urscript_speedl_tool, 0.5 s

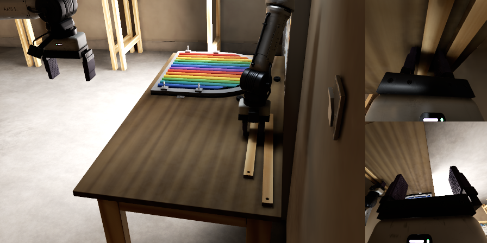R -309 371 910, 0 100 0, -97 0 24, 94. L 192 654 1037, 0 100 0, 98 0 -22, 40. Base. Camera 669, -3 50 86, 100 6 0

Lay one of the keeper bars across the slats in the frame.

speedl(in_tool([0.000, 0.000, 0.000, 0.00, 0.00, 0.00]), a=5) # right
rq_move(0) # right
speedl(in_tool([0.000, 0.000, 0.000, 0.00, 0.00, 0.00]), a=5) # left
rq_move(254) # left
set_base([0.000, 0.000, 0.000])
